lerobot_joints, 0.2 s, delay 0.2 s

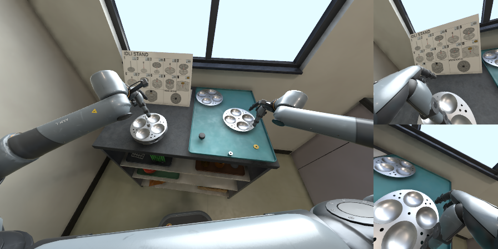R joints 30 96 -55 113 55 -35 73, 566 -416 49, 3 20 -98, 94 -33 -4, 71, tips 17 -13 122, 29 105 123, 6 44 75, -13 40 67. L joints 43 66 -44 128 44 -78 91, 571 141 164, 8 -30 -95, -95 -30 2, 71, tips 17 13 122, 29 -105 124, 6 -43 75, -13 -40 67. Torso joints 654. Base. Head -5 50. Camera 127 -6 544, 64 -6 -77, -9 -100 0
{"right_j1.pos": 29.9, "right_j2.pos": 96.3, "right_j3.pos": -54.8, "right_j4.pos": 112.5, "right_j5.pos": 55.2, "right_j6.pos": -34.9, "right_j7.pos": 72.5, "right_grip.pos": 74, "right_thumb_x.pos": 16.7, "right_thumb_y.pos": -13.4, "right_thumb_z.pos": 121.7, "right_index_x.pos": 29.0, "right_index_y.pos": 104.9, "right_index_z.pos": 123.5, "right_middle_x.pos": 5.6, "right_middle_y.pos": 43.7, "right_middle_z.pos": 75.0, "right_ring_x.pos": -13.1, "right_ring_y.pos": 40.5, "right_ring_z.pos": 66.9, "left_j1.pos": 43.5, "left_j2.pos": 65.7, "left_j3.pos": -44.1, "left_j4.pos": 128.5, "left_j5.pos": 43.5, "left_j6.pos": -77.8, "left_j7.pos": 90.9, "left_grip.pos": 74, "left_thumb_x.pos": 17.2, "left_thumb_y.pos": 12.8, "left_thumb_z.pos": 121.9, "left_index_x.pos": 29.0, "left_index_y.pos": -105.5, "left_index_z.pos": 123.7, "left_middle_x.pos": 5.6, "left_middle_y.pos": -43.4, "left_middle_z.pos": 74.7, "left_ring_x.pos": -13.1, "left_ring_y.pos": -40.2, "left_ring_z.pos": 66.6, "t1.pos": 653.9, "forward.pos": 0.0, "left.pos": 0.0, "turn_left.pos": 0.0, "pan.pos": -5.2, "tilt.pos": 50.0}

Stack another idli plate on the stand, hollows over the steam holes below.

{"right_j1.pos": 33.7, "right_j2.pos": 95.6, "right_j3.pos": -55.9, "right_j4.pos": 103.1, "right_j5.pos": 86.7, "right_j6.pos": -26.5, "right_j7.pos": 36.4, "right_grip.pos": 73, "right_thumb_x.pos": 16.7, "right_thumb_y.pos": -12.6, "right_thumb_z.pos": 121.5, "right_index_x.pos": 29.1, "right_index_y.pos": 105.1, "right_index_z.pos": 123.4, "right_middle_x.pos": 5.6, "right_middle_y.pos": 43.6, "right_middle_z.pos": 74.9, "right_ring_x.pos": -13.2, "right_ring_y.pos": 40.6, "right_ring_z.pos": 67.0, "left_j1.pos": 53.2, "left_j2.pos": 50.4, "left_j3.pos": -53.3, "left_j4.pos": 122.2, "left_j5.pos": 38.1, "left_j6.pos": -83.5, "left_j7.pos": 95.0, "left_grip.pos": 73, "left_thumb_x.pos": 17.2, "left_thumb_y.pos": 12.9, "left_thumb_z.pos": 122.1, "left_index_x.pos": 29.1, "left_index_y.pos": -105.4, "left_index_z.pos": 124.0, "left_middle_x.pos": 5.6, "left_middle_y.pos": -43.5, "left_middle_z.pos": 74.8, "left_ring_x.pos": -13.1, "left_ring_y.pos": -40.2, "left_ring_z.pos": 66.7, "t1.pos": 654.4, "forward.pos": 0.0, "left.pos": 0.0, "turn_left.pos": 0.0, "pan.pos": -5.2, "tilt.pos": 50.0}
